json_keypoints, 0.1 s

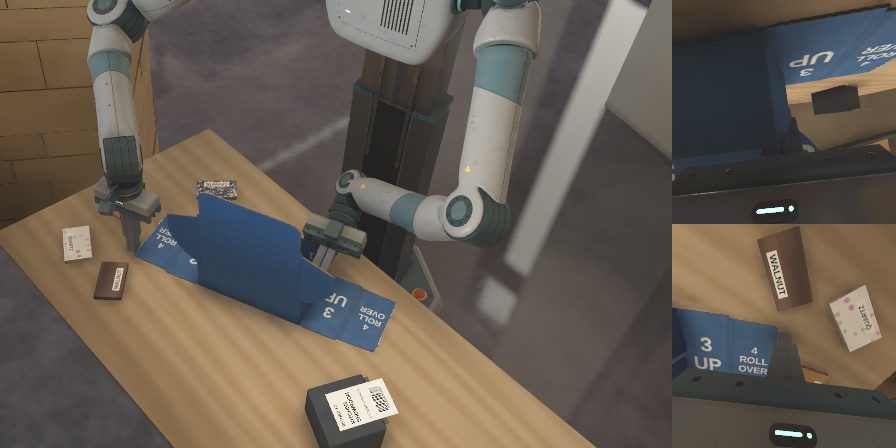R 603 -289 14, 0 -1 -100, 14 -99 1, 0. L 539 118 64, 92 12 -37, -13 99 0, 2. Base. Camera 1375 527 1262, -63 -28 -72, -50 86 10
{"right": {"points": [602.3, -288.0, 134.1, 601.2, -278.8, 14.1, 603.9, -298.6, 14.2]}, "left": {"points": [428.3, 103.3, 108.7, 537.3, 129.0, 64.4, 540.3, 107.2, 64.4]}, "base": [0.0, 0.0, 0.000]}

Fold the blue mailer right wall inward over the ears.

{"right": {"points": [601.7, -281.9, 156.1, 600.3, -271.6, 36.2, 603.1, -291.4, 36.1]}, "left": {"points": [428.9, 102.4, 107.3, 538.0, 127.0, 62.7, 540.6, 107.0, 62.7]}}
